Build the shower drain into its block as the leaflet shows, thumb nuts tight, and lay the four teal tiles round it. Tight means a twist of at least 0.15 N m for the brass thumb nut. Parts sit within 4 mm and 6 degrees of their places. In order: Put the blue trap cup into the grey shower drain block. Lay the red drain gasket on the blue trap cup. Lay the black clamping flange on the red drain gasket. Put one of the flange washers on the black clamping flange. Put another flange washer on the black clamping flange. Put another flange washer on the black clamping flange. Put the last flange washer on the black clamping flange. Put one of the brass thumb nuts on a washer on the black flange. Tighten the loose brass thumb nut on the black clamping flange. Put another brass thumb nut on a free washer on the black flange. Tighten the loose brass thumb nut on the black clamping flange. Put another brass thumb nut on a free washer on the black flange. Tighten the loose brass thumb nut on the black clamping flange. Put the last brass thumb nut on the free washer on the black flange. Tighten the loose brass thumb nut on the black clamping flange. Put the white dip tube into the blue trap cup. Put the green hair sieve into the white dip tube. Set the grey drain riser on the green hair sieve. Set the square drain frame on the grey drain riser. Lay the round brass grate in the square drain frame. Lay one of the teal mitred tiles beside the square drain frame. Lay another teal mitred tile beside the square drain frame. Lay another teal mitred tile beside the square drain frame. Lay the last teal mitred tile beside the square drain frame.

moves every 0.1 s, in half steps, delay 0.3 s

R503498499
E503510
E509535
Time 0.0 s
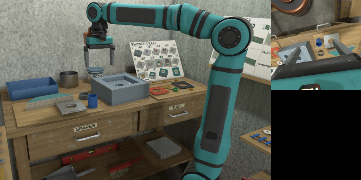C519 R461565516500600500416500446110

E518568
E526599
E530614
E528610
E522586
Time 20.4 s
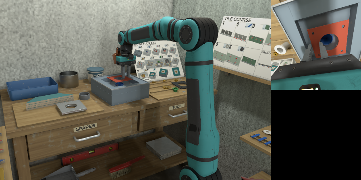C519 R489601593500600500418500442023

R501508498
R503518500
R503522500
R503522500
R502518497
R502518497
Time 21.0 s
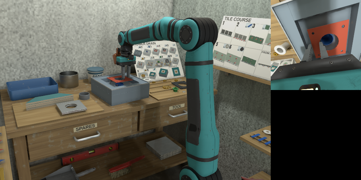C519 R489603593500600500418500442023

R501516498
R501516498
R501512498
hold
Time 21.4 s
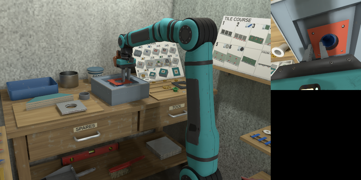C519 R489606593500600500418500442023

hold
hold
hold
R500498500500500500514
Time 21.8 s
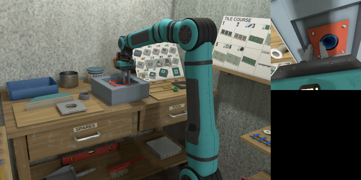C519 R489608593500600500418500442023

R500498500500500500510
hold
hold
hold
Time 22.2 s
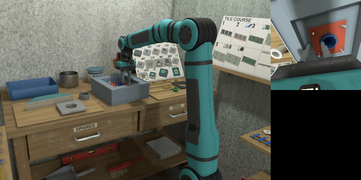C519 R489608593500600500418500442037

hold
R500476497
R506456499
R532444510
R563448525502502501500
R599464540
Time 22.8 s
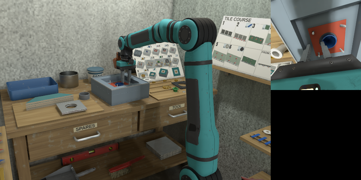C519 R489606593500600500418500442033

R621478550500504500506
R634490556500506500500
R640494558
R642496558501506498500
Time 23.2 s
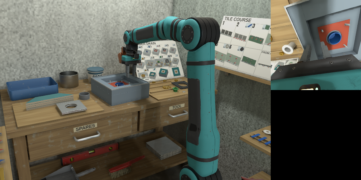C519 R501600599499600500418499443039

R643496559501506498500
R642498560
R643498559501506498500
R642498559
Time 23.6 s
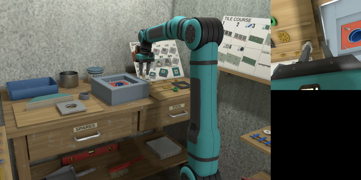C519 R522599608499600500416499446039

R643498558501506498500
R642498559
R643498558501506498500
R642498559
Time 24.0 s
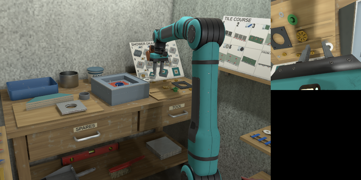C519 R544599617499600500414499448039

R642502558501506498500
R642506558501506498500
R639514558
R630526554501504498500
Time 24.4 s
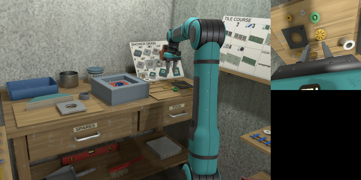C519 R566599627499600500413499451039

R616538547501504498500
R586546535
R556550523
R530536511
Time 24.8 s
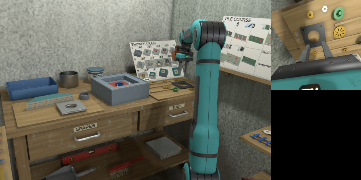C519 R587603636499600500412499453039

hold
R504506500
hold
hold
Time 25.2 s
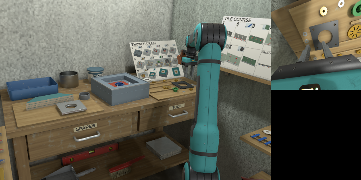C519 R594610639500600500411500454039

R499498497
hold
hold
R497496496
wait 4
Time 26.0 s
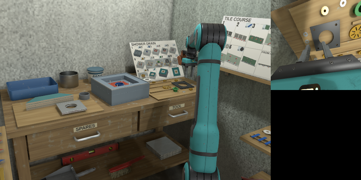C519 R594610639500600500411500454039

R499514497502502501500
R499530497505502503500
R500550496511500506500
R500558496512500508500
R500554496
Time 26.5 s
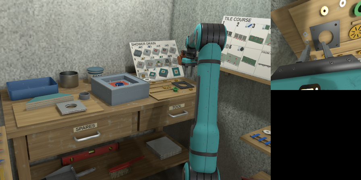C519 R594610639500600501411500454039

R499544497
R500528500504500502500
hold
hold
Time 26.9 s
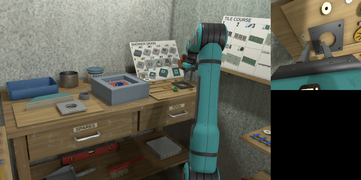C519 R594620638496600506411499454039

hold
R499498497
R499498497500500500475
hold
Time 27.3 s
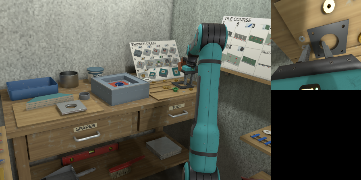C519 R594623639496600507411499454039

hold
hold
hold
R499496497
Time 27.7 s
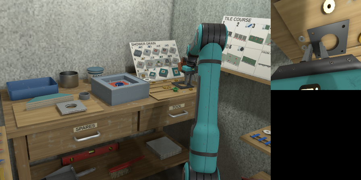C519 R594623639496600507411499454024

R499490497
R499480497
R499472497
R499468497
R499472497
R499480497
hold
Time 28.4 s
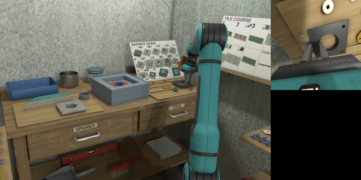C519 R594621638496600507411499454024

hold
hold
hold
R497474496
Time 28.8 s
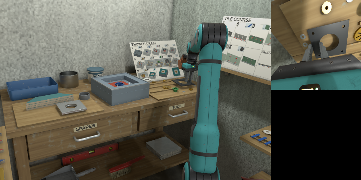C519 R594618638496600507411499454024

R492450494
R473424486
R449410476500498500500
R418414462498496499500
R393428454
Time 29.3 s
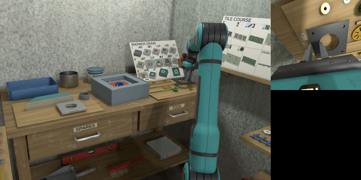C519 R593613638496600507411499454024

R375448446496496498500
R368464441498496499500
R363480438498494499500
R361488438498494499500
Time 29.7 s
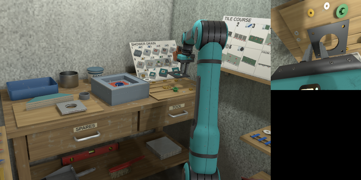C519 R581602633496600506412500453024

R360494438498494499500
R361496437497494498500
R360498438
R361496437497494501500
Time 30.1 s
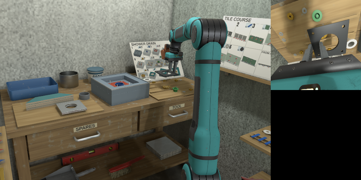C519 R560599624498600505413500450024

R360496438497494501500
R360496438497494501500
R359498439
R360498438496496500500
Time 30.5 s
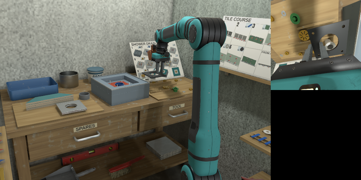C519 R539599615499600504415501448024

R360498437496496500500
R360498436496494500500
R366500439
R376502444497494501500
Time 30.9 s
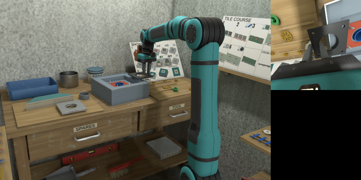C519 R514599605500600502416501445024

R398504455
R422506466
R452506479
hold
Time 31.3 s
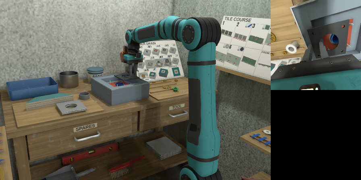C519 R495599596500600501418501443024

hold
hold
hold
hold
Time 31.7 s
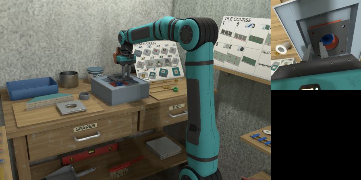C519 R489600593500600500418500443024

hold
hold
R503498500
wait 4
R501508498
R500518497
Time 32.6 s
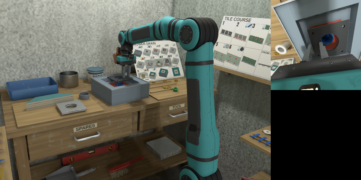C519 R489601594500600500418500443024

R500524497
R500522497
R501520498
R501518498
R501518498
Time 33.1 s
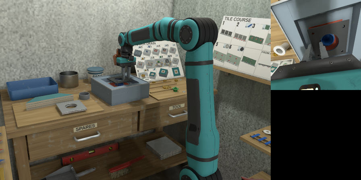C519 R489604594500600500418500443024

R501518498
hold
R501506498
hold
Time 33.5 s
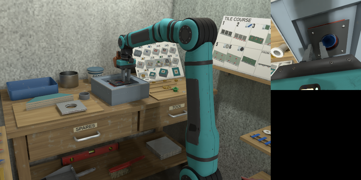C519 R489607594500600500418500443024

hold
hold
R501498498500500500515
R501498498500500500510
hold
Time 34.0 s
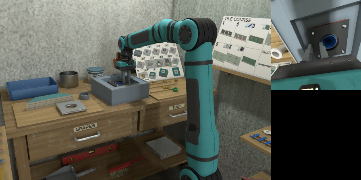C519 R489608594500600500418500443024

hold
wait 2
R501478498
R506458499
R530446502
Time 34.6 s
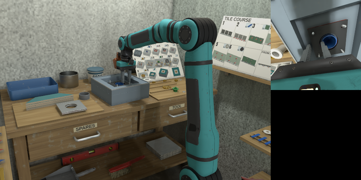C519 R489608594500600500418500443034

R561448504
R596462509
R623476513
R639488514
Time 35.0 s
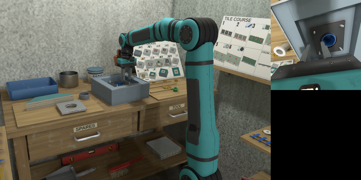C519 R492602594500600500418500443034

R646492515
R647496513
R649496514
R649498514
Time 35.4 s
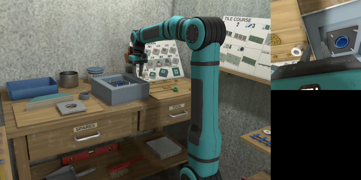C519 R509599596499600500418499443034

R649500514
R649498514
R649500514
R648504516
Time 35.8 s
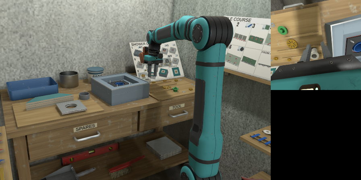C519 R534599599499600500418499443034

R646512514
R643528515
R637544513
R617564511
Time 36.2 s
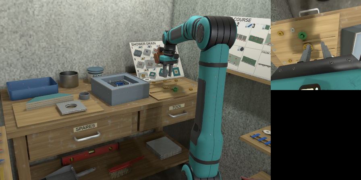C519 R557600601499600500418499443034

R595578508
R563582505
R536572501
R516550499
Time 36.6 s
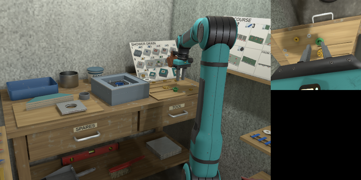C519 R576608603499600500418499443034

hold
hold
hold
hold
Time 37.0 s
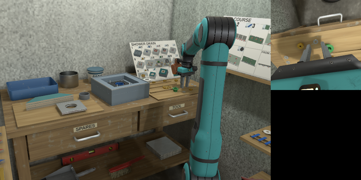C519 R581618604499600500418499443034

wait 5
R500510497500500500496
R500522497
R500530497
R500530497
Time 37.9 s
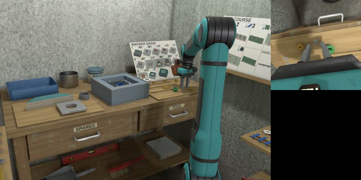C519 R581619604500600500418500443032

R498520499
R500512497
hold
R500500497
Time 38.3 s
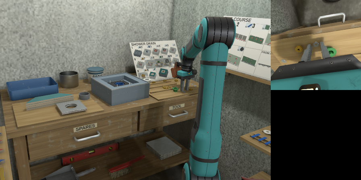C519 R581623604500600500418500443030

hold
R500498497500500500485
hold
hold
hold
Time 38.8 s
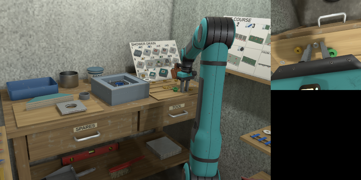C519 R581624604500600500418500443030

R498496499
hold
R498490499
R500482497
R500472497
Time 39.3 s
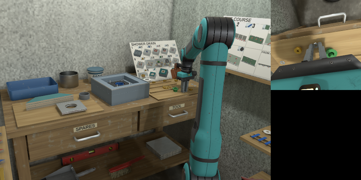C519 R581624604500600500418500443018

R500468497
R500472497
hold
hold
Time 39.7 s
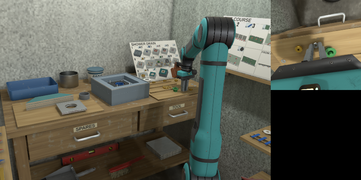C519 R581621604500600500418500443018

R501494498
hold
hold
hold
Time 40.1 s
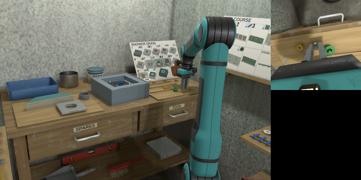C519 R581619604500600500418500443018

R497476498
R491452496
R470422494
R444406490
R410410489
R384424484
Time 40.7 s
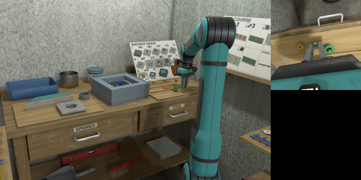C519 R580616604500600500418500443018

R365446481
R354466478
R348480479
R347490478
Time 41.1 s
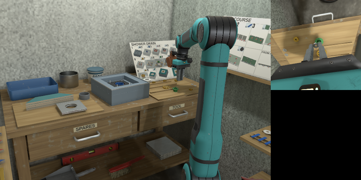C519 R567603602500600500418500443018

R344494479
R344498479
R344498479
R344500478
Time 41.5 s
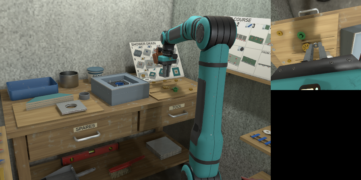C519 R547600600500600500418500443018

R344498479
R344498479
R346500480
R346500480
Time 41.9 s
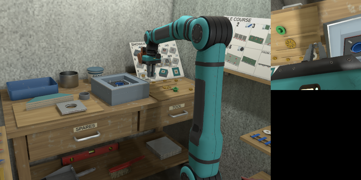C519 R520599596501600500418500443018

R347500478
R347502478
R353502480
R362504481
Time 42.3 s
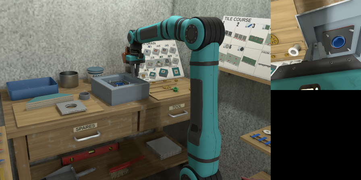C519 R497599593501600500418500443018

R387506484
R413508488
R447506492
hold
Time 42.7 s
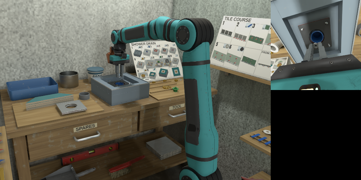C519 R474600591500600500418500443018

hold
hold
hold
hold
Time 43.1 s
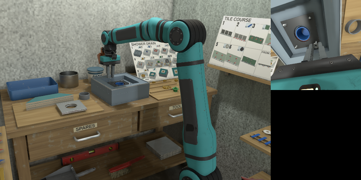C519 R465601589500600500418500443018

hold
R503498500
hold
R504498501
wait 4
